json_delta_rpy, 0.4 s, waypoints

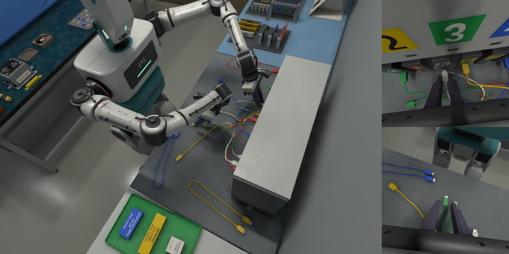R 370 2 59, -45 -9 -89, -20 98 0, 30. L 604 210 61, 37 0 -93, 0 -100 0, 16. Base. Camera 712 -481 968, -33 41 -85, 88 46 -13

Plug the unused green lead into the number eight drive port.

{"right": {"position": {"x": -9.3, "y": -2.7, "z": -21.8}, "rotation": {"roll": 0.0, "pitch": -0.1, "yaw": -0.5}, "grip": 0.20}, "left": {"position": {"x": 4.4, "y": -0.4, "z": -0.7}, "rotation": {"roll": -0.1, "pitch": -0.8, "yaw": -0.1}, "grip": 0.00}, "base": {"forward": 0.2, "left": 0.1, "turn_left": 0.0}}
